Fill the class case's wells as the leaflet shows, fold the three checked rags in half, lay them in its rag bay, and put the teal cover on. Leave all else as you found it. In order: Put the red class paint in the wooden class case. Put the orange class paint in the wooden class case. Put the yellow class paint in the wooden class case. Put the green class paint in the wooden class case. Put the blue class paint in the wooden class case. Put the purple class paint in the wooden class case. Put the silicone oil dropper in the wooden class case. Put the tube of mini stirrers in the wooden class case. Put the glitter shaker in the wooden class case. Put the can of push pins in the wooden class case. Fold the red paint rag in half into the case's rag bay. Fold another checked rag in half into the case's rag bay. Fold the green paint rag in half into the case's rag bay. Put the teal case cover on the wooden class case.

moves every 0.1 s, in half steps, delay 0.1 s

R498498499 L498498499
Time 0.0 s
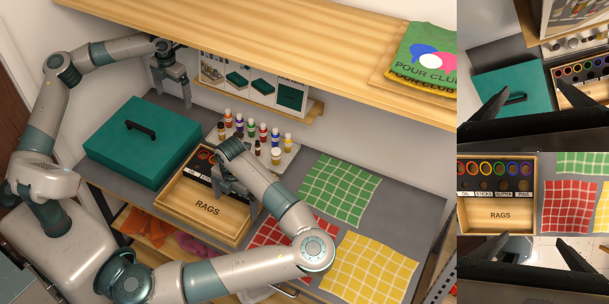C550 R484802445500600500577500437128e530748375 L431788556500600500577500437128e348733540

B500497501
B501488503
B502476506
B503464509
B503454512
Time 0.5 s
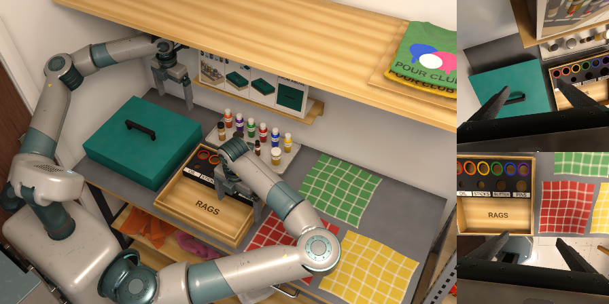C550 R492801441500600500579500438128e537748373 L437788551500600500579500438128e353733535

B504446514
B505440516
B505437517
B505435517
B505436517
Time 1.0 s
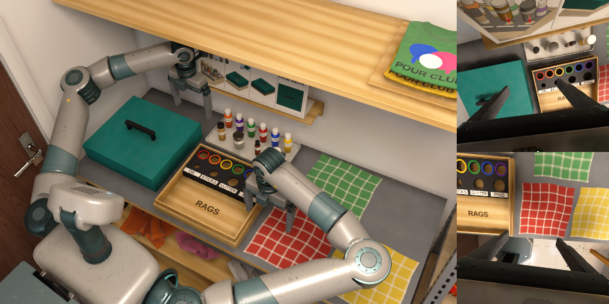C550 R514802431500600500582500443128e565748365 L453788537500600500582500443128e372733516

B505438516
B504444515
B504451513
B503460511
B502470508
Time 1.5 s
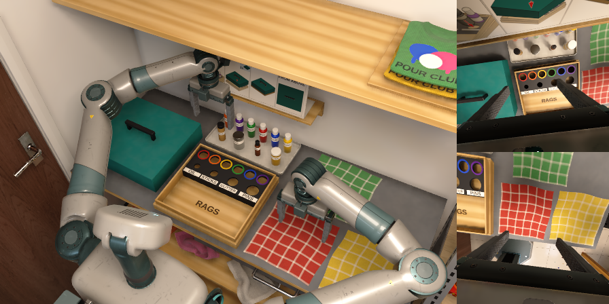C550 R537802422500600500585500447128e590748359 L470788525500600500585500448128e389733499

B501482505
hold
hold
hold
hold
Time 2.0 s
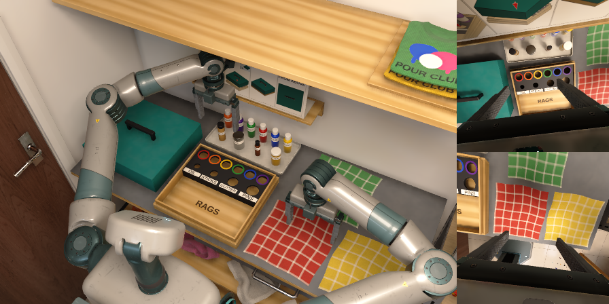C550 R538801422500600500585500448128e594748359 L471788524500600500586500448128e391733497

hold
hold
hold
hold
L498500499500500500497
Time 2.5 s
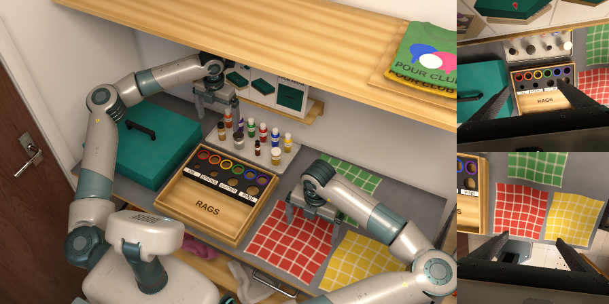C550 R539802421500600500585500448128e594748358 L471788524500600500585500448128e391733497

L504502501503500497500
L511508504506500496492
L520518510514500493500
L529528518520500488490
L536536523525500486500
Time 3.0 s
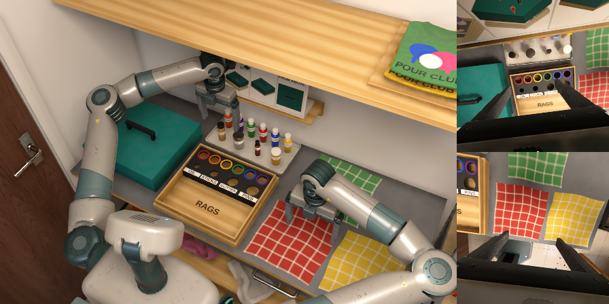C550 R539802421500600500585500448128e594748358 L475791526504600507585500448107e391735497

L543540528526500483490
L546540529529500481500
L547542527529500481490
L547540527529500481500
L547540527530500480490e502524505
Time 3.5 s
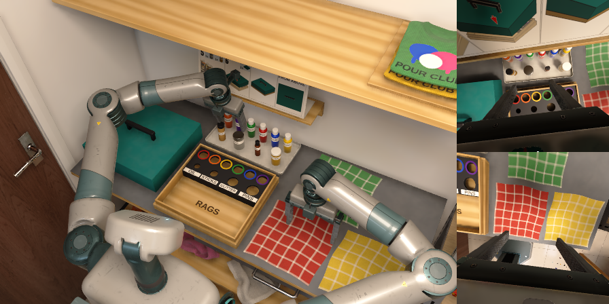C550 R539802421500600500585500448128e594748358 L486801533517594530586500448077e390740499

L547540527532500480500e502528505
L547540527532502480490e509532506
L548540526529502481500
L547540527529500481490
L547538527529500481500
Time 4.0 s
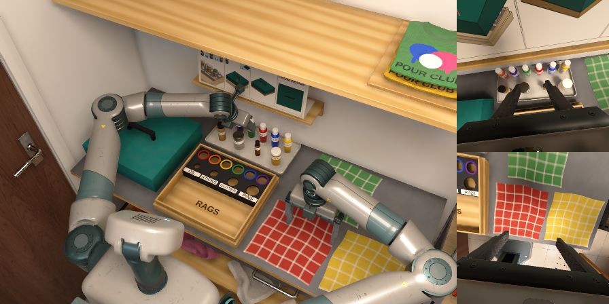C550 R539802421500600500585500448128e594748358 L496810539529583548586500448057e391747500

L545536527529500481492
L542532523528500483500
L538530519526500484495
L530524516520500487500
L525520514518502488500
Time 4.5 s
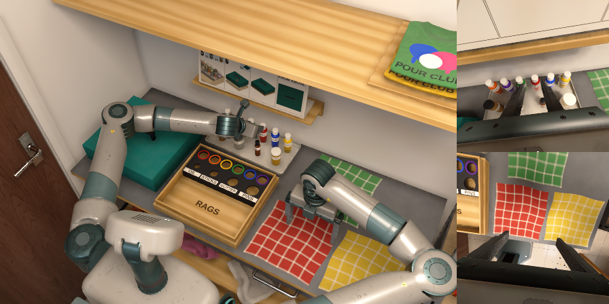C550 R539802421500600500585500448128e594748358 L505818544538568563586500448044e395757501

L517512511514502491500e511522500
L510510506e511518500
L506502502505500498500e509506499
L503500499503500499497
hold
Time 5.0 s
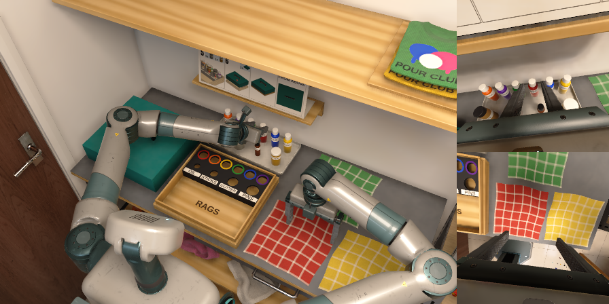C550 R539802421500600500585500448128e594748358 L508820546541562567585500448041e397761501

hold
L498496499
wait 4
L496496499
hold
hold
hold
L502502505
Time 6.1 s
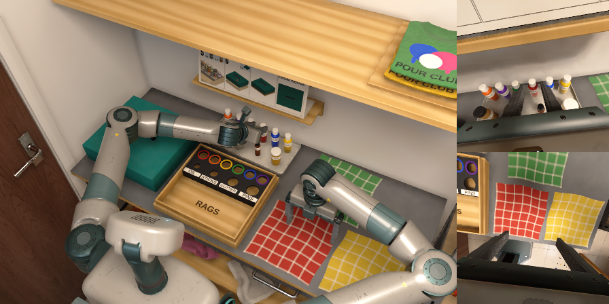C550 R539802421500600500585500448128e594748358 L508820546541561567585500448041e397760501

L506510513
L510516519
L512522524
L515522527
L515522527
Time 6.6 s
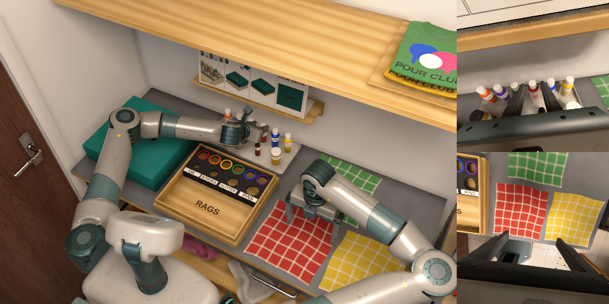C550 R539802421500600500585500448128e594748358 L510823550541562567585500448041e399763501

L511516522
L507512516
L503506508
hold
hold
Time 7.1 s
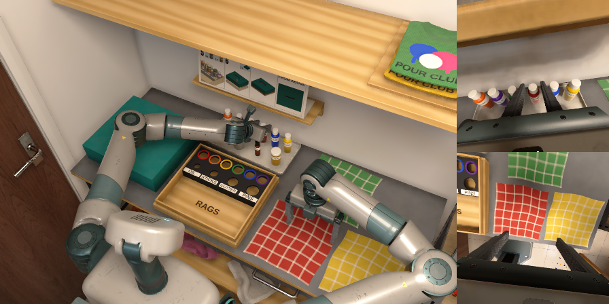C550 R539802421500600500585500448128e594748358 L512826554541562567585500448041e402765500

hold
L498498499500500500497
hold
L498498499500500500497
hold
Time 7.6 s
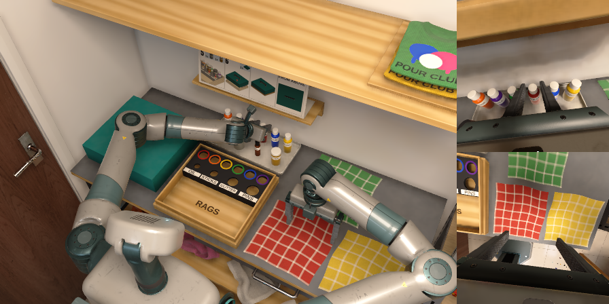C550 R539802421500600500585500448128e594748358 L512827554541562567585500448035e402765500

L499496497500500500497
hold
L499498497500500500497
hold
L496498499500500500497
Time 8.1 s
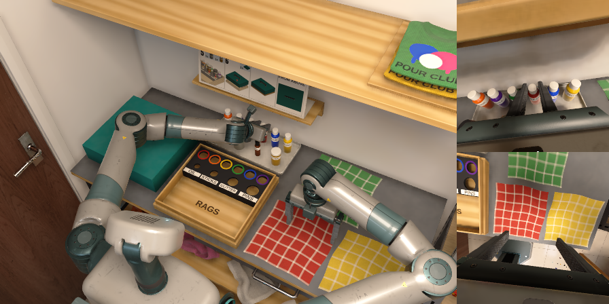C550 R539802421500600500585500448128e594748358 L513826554541562567585500448026e402765500

hold
L498498499501500498497
L498498499
L498500499500500500497
hold
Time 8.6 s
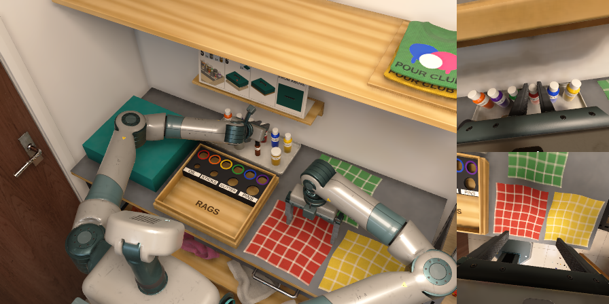C550 R539801421500600500585500448128e594748358 L512826554541561567585500448022e402766500

hold
hold
L497490497
L494478493e502482501
L491456486
L487438480
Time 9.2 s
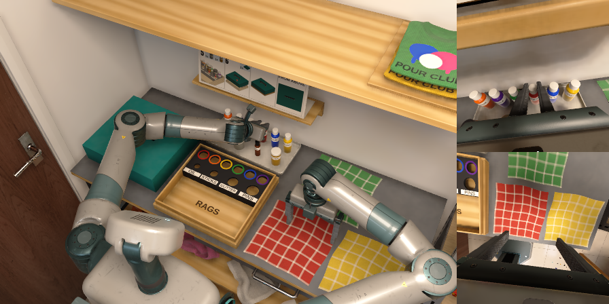C550 R539802421500600500585500448128e594748359 L512823553541562567585500448022e401763500

L483422472
L480414468e478452500
L474418468e477452499
L469426468e475456499
L457444472e460468499
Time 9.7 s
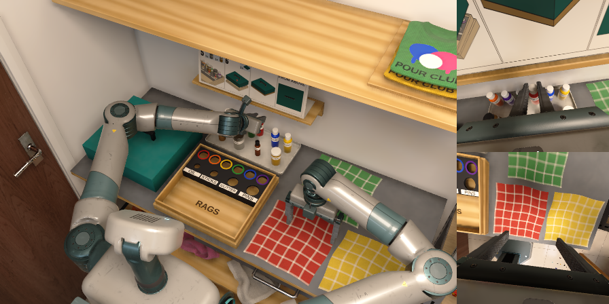C550 R539802421500600500585500448128e594748358 L507807547541562567585500448022e395753500

L443458475e449478499
L426476475e432488499
L415484477e422492497
L406492477
L402496480
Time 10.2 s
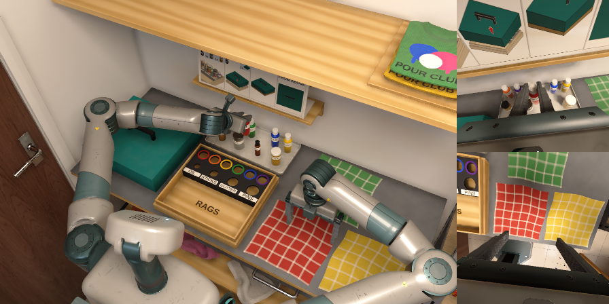C550 R539801421500600500585500448128e594748358 L492801542541561567585500448022e379749500

L402498480
L404498481
L406498482e411502480
L408500483
L416500484
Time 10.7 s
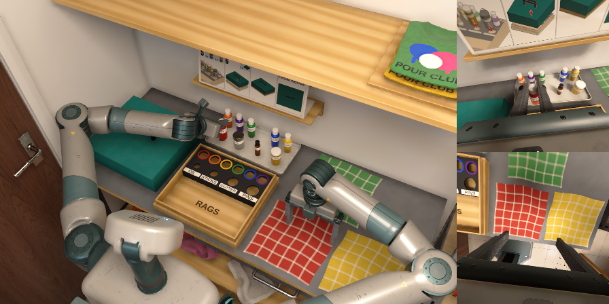C550 R539802421500600500585500448128e594748358 L470801538541561567585500448022e358750496

L425504483
L436510483
L443520482
L456536480
L470548479
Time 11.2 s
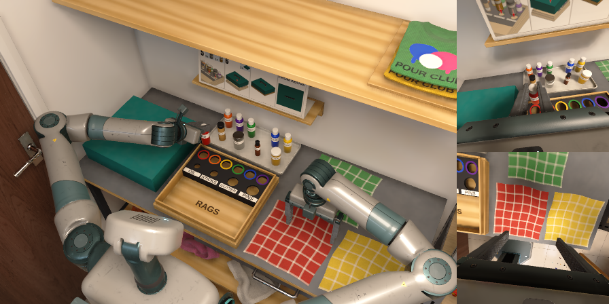C550 R538801421500600500585500448128e594748358 L456804534541561567585500448022e344754491

L485552483e492522499
L492548488
L497536492
L499526493
L500512496
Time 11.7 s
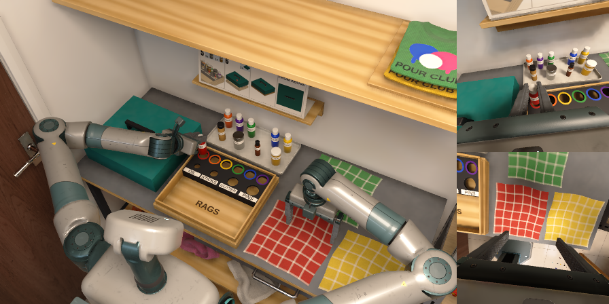C550 R538802421500600500585500448128e594748359 L454814532541562567585500448022e342758490

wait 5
L501498498
hold
hold
L501500498
L501504498
L503508499
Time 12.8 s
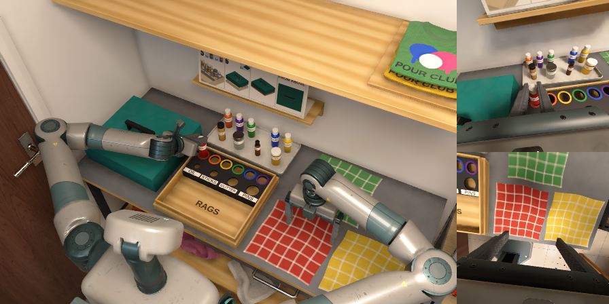C550 R538801421500600500585500448128e594748359 L454815532541562567585500448022e343759491

L500510500
L500510500
L501510498
L501512498
L499512497
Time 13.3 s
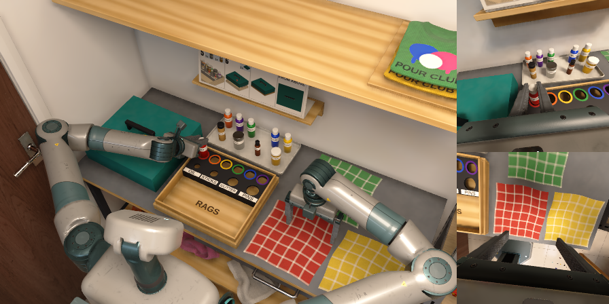C550 R538801421500600500585500448128e594748359 L454818532541562567585500448022e343760491

L501514498
L499512497
L499510497
L499510497
L501512498
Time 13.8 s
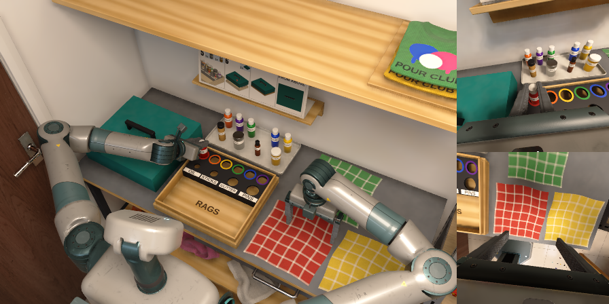C550 R538802421500600500585500448128e594748359 L454821532541562567585500448022e344762491

L501512498
L501512498
L499510497
L499510497
L499512497e506504502
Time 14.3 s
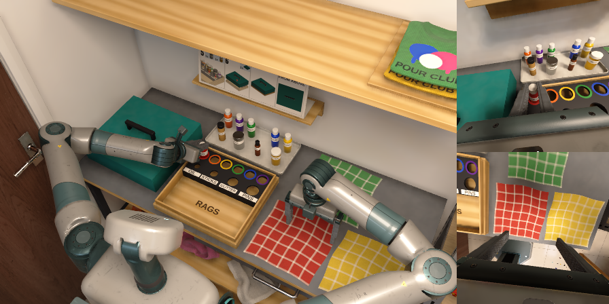C550 R538801421500600500585500448128e594748359 L454825532541562567585500448022e344764491

L501512498e507504503
L501512498e507504503
L501498498e504502501
hold
hold
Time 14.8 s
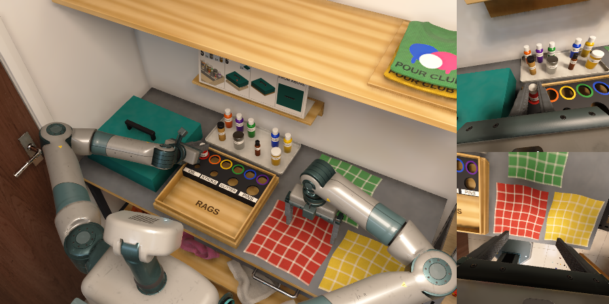C550 R538802421500600500585500448128e594748359 L454826532541561567585500448022e344764491

hold
hold
hold
L501498498500500500519
hold
hold
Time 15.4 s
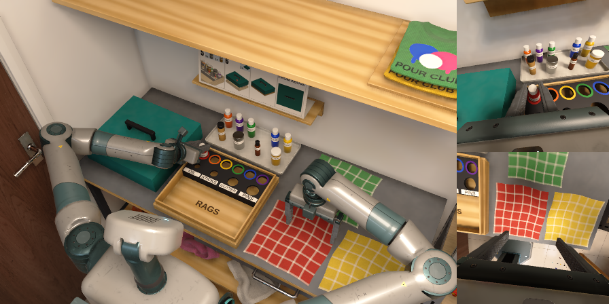C550 R538801421500600500585500448128e594748359 L455826532541562567585500448041e344764492

hold
hold
hold
L498488495
L497476492
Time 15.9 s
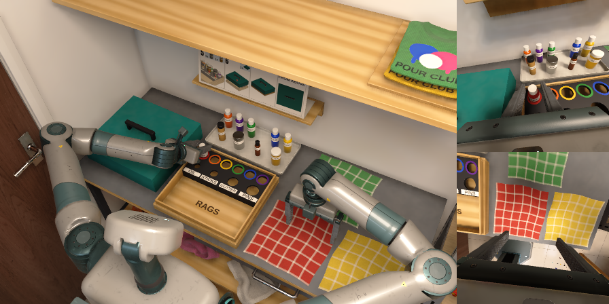C550 R538801421500600500585500448128e594748359 L455825532541562567585500448041e344764491

L494458489
L495446491501498498500
L500446504
L511456522
L523470546e526482510
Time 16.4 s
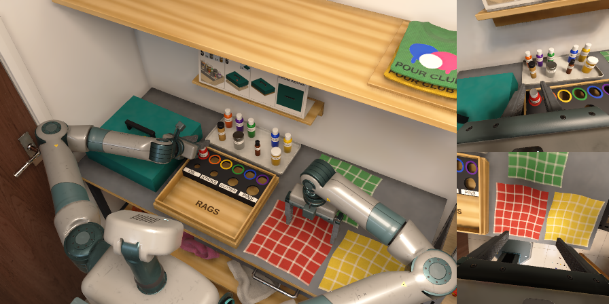C550 R538801421500600500585500448128e594748359 L454816533541561568586500448041e343760491

L534486561e533484515
L539494574
L545496581
L547498583500500500500
L546498585e555498520
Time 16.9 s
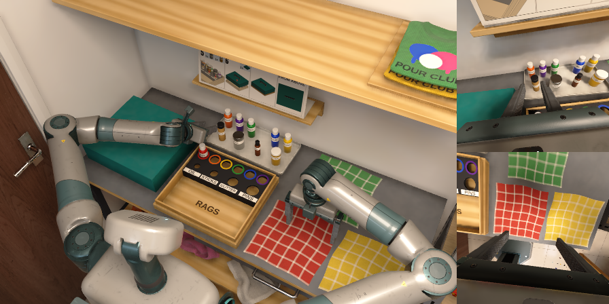C550 R539802421500600500585500448128e594748359 L463814549541562567586500448041e352758495

L545502582e557498518
L542508577e560498517
L541522570
L537532564
L532540554
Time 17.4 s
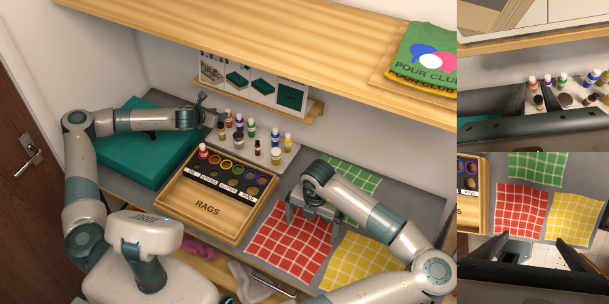C550 R539802421500600500585500448128e594748358 L474819568541562567586500448041e365759498

L527538545
L522534537
L520528532
L515522523
L511514515
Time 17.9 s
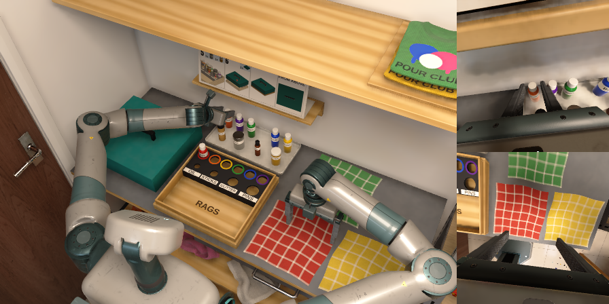C550 R539801421500600500585500448128e594748358 L478826575541562567586500448041e373764500

L505506509
hold
hold
L499498497
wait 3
L499498497500500500497
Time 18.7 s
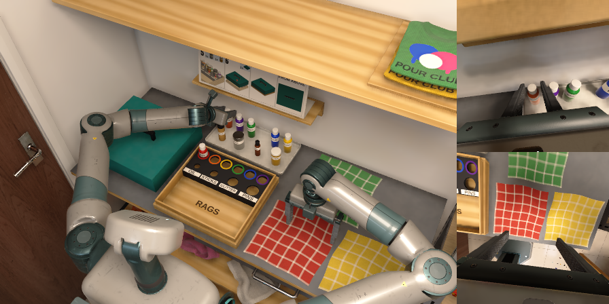C550 R539802421500600500585500448128e594748358 L479827577541562567586500448041e374765500

hold
L499496497500500500497
hold
L498496499500500500497
hold
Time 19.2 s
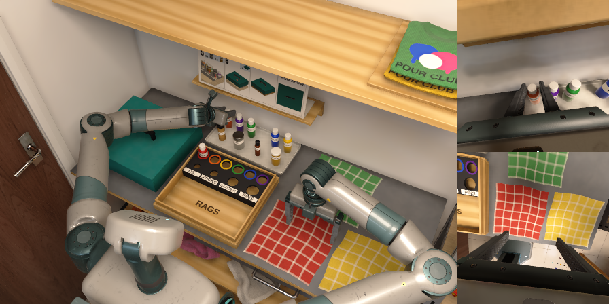C550 R539802421500600500585500448128e594748358 L479827577541562567586500448032e374765500

L499498497500500500497
hold
L501498498500500500497
hold
L499498497500500500497
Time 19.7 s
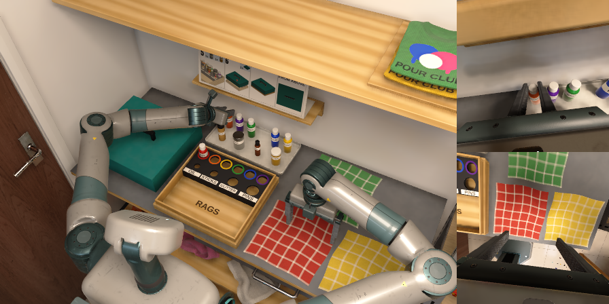C550 R539801421500600500585500448128e594748358 L479827577541562567586500448026e375765500

L499498497
L499500497500500500497
hold
hold
hold
L497492497e502488501
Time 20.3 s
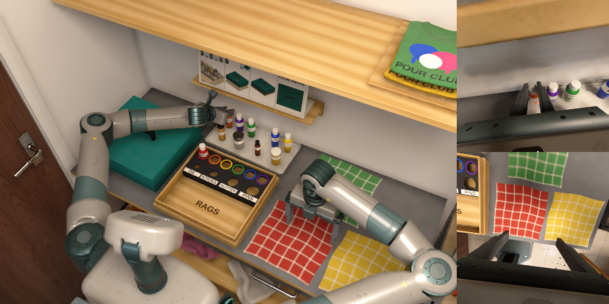C550 R539802421500600500585500448128e594748358 L479826577541562567586500448022e374765500

L495480491
L491456486
L488434480
L484418474
L483414472
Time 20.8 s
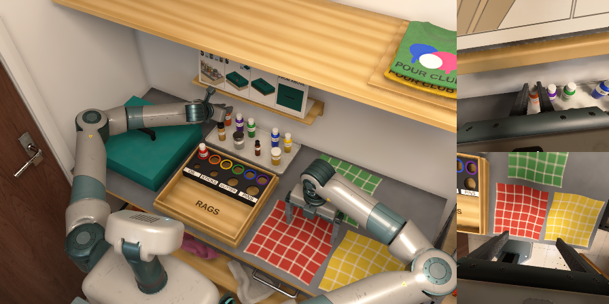C550 R538801421500600500585500448128e594748358 L477817574541562567586499448022e371759499

L483418472e477456493
L485426473
L484440465
L484456453
L484470438
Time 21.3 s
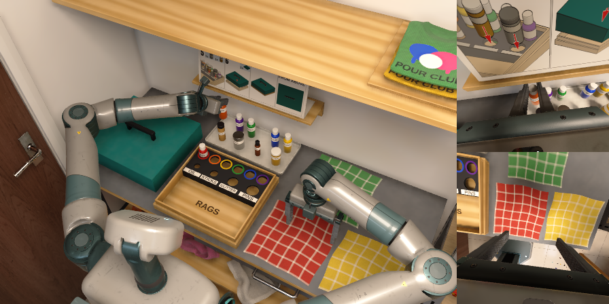C550 R539802421500600500585500448128e594748358 L473802565541562567586500448022e365751498

L483482424
L483490413e475492492
L481494406e475494492
L483496403e477492493
L484498405
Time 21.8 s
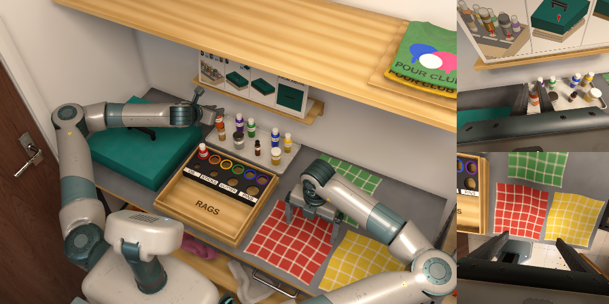C550 R539801421500600500585500448128e594748358 L470800548541561567586500448022e358749496

L485500412
L487502419
L486512428
L487524437
L485542451e499522502
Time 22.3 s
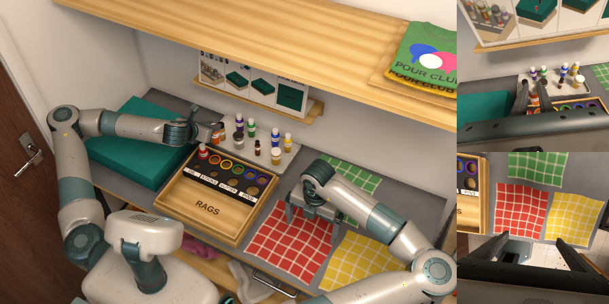C550 R539802421500600500585500448128e594748359 L467802531541561567586500448022e355751495

L486554464e501526503
L489556478e501528503
L494550487e503528503
L498538495e503524503
L500526496e503514503
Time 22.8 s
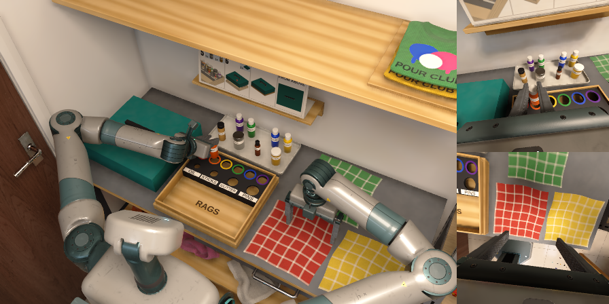C550 R539801421500600500585500448128e594748359 L465814526541562567586500448022e355756496

L499514497
hold
hold
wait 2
L499502497
L501506498
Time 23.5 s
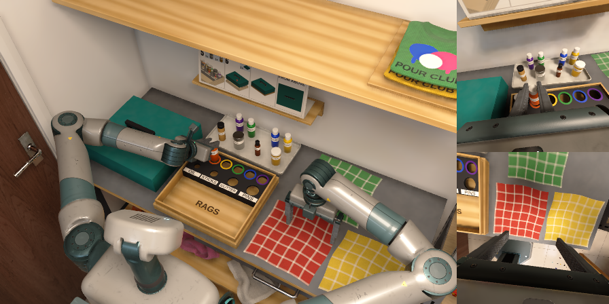C550 R539802421500600500585500448128e594748359 L465815526541562567586500448022e355757496

L501512496
L501512498
L499512497
L499510497
L499510497
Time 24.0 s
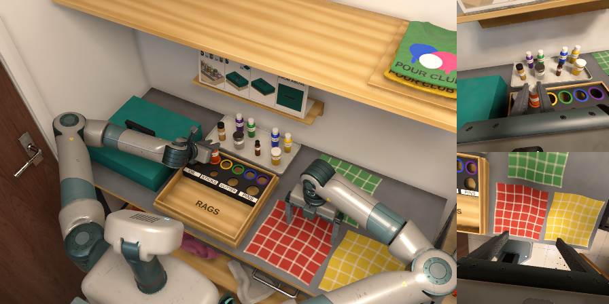C550 R539802421500600500585500448128e594748358 L465818526541562567586500448022e356759496

L499512497
L499512497
L499512497
L501510498
L501512498
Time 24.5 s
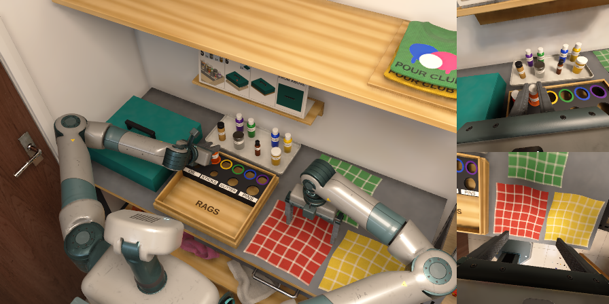C550 R539802421500600500585500448128e594748358 L465821526541562567586500448022e356761496

L499512497
L499512497
L499512497
L499512497
L499512497
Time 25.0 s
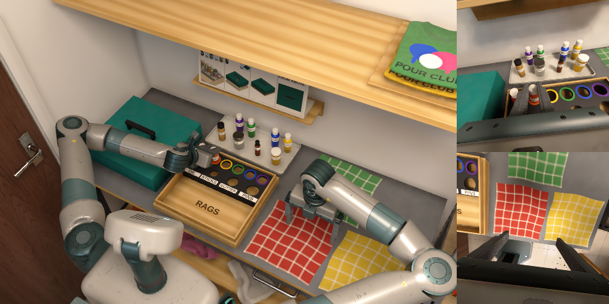C550 R539801421500600500585500448128e594748359 L465825526541562567586500448022e357763496

L499510497
L501510498
L499512497
L499498497500500500500
hold
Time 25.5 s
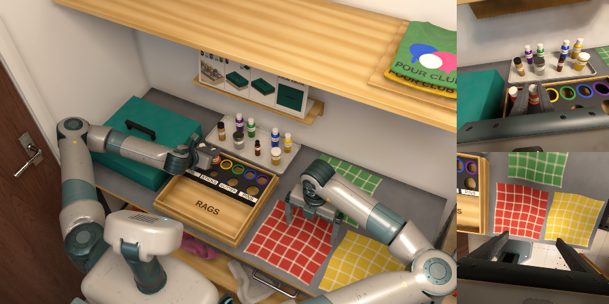C550 R538801421500600500585500448128e594748359 L465826526541561568586500448022e357765496

hold
hold
hold
hold
L500498500500500500519
hold
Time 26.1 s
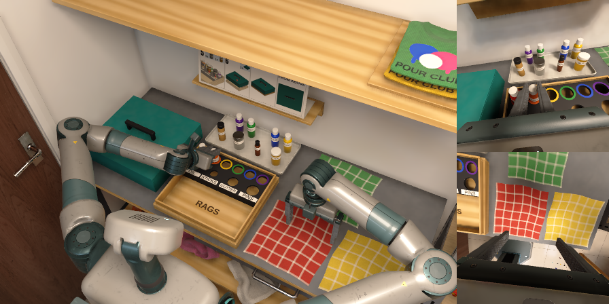C550 R539801421500600500585500448128e594748359 L465826526541561568586500448031e357764496

hold
hold
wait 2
L498488495
L497478492
L496460490500502500500
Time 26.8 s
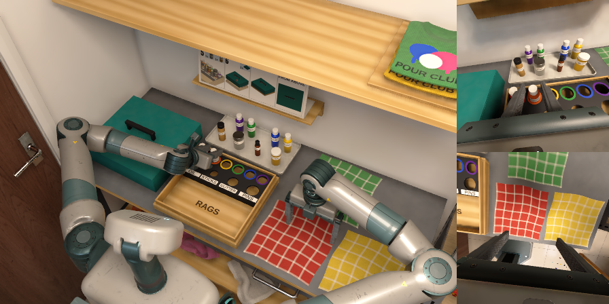C550 R539802421500600500585500448128e594748359 L465824525541561568586500448041e356764496

L496450488
L509446488
L523454490e529470507
L548470493
L564484497
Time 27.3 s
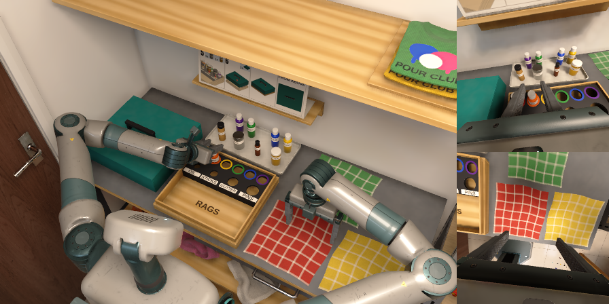C550 R538802421500600500585500448128e594748359 L468815524542561567585500448041e359758497

L580494499
L588496501
L592498502500500500500e602496515
L594498501e599494511
L594498501e598494507
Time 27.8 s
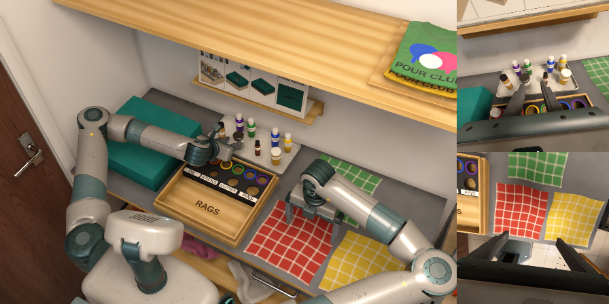C550 R539801421500600500585500448128e594747359 L488814524541562567585500448041e379757501

L594498501
L594496501
L594496501
L592498500
L590498501e591502489
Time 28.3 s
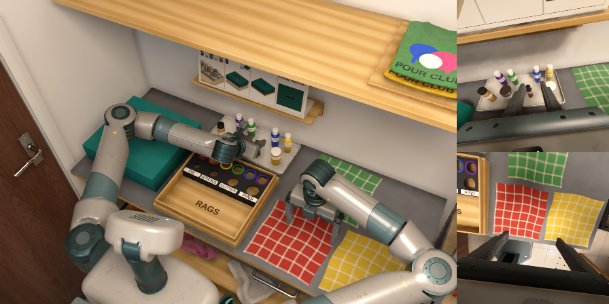C550 R539802421500600500585500448128e594748359 L509814525541562567585500448041e400758500

L581500502
L573498505
L565506511
L557512518
L546524529
